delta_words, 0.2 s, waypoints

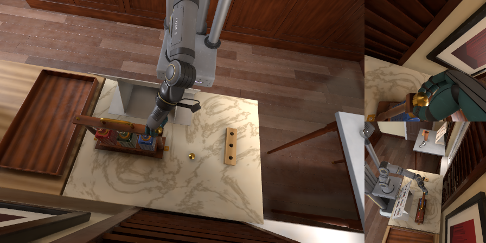R -38 549 199, 2 100 1, -71 2 -70, 21, tips 12 23 104, 21 56 105, 6 56 105. Base. Camera 802, 7 92 39, 100 -8 0

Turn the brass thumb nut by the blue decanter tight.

R up 1 near 1 cw 36 tipleft 2 close 15t503510498i498492498m500493497 B500500500
